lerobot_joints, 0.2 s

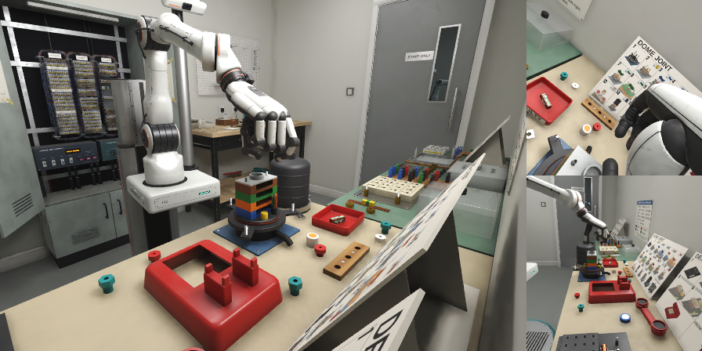R joints 0 0 110 6 40 -37, 626 61 203, 3 0 -100, 96 28 3, 21, tips 24 37 155, 24 96 156, 9 62 105, -14 57 94, -30 55 85. Torso joints 465. Base. Camera 1123 -361 361, -74 61 -29, 63 77 1
{"j1.pos": -0.4, "j2.pos": -0.4, "j3.pos": 109.8, "j4.pos": 6.5, "j5.pos": 39.7, "j6.pos": -36.8, "grip.pos": 15, "thumb_x.pos": 23.8, "thumb_y.pos": 36.9, "thumb_z.pos": 154.6, "index_x.pos": 23.9, "index_y.pos": 96.4, "index_z.pos": 155.9, "middle_x.pos": 9.2, "middle_y.pos": 61.7, "middle_z.pos": 104.9, "ring_x.pos": -14.3, "ring_y.pos": 57.2, "ring_z.pos": 93.5, "little_x.pos": -30.4, "little_y.pos": 55.4, "little_z.pos": 84.5, "t1.pos": 464.7, "forward.pos": 0.0, "left.pos": 0.0, "turn_left.pos": 0.0}

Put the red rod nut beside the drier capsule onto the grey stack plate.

{"j1.pos": 1.7, "j2.pos": 8.9, "j3.pos": 100.5, "j4.pos": 17.5, "j5.pos": 46.1, "j6.pos": -60.0, "grip.pos": 14, "thumb_x.pos": 23.8, "thumb_y.pos": 37.9, "thumb_z.pos": 153.6, "index_x.pos": 23.9, "index_y.pos": 94.4, "index_z.pos": 154.9, "middle_x.pos": 9.2, "middle_y.pos": 61.8, "middle_z.pos": 104.7, "ring_x.pos": -14.3, "ring_y.pos": 57.2, "ring_z.pos": 92.5, "little_x.pos": -30.2, "little_y.pos": 55.2, "little_z.pos": 85.1, "t1.pos": 464.6, "forward.pos": 0.0, "left.pos": 0.0, "turn_left.pos": 0.0}
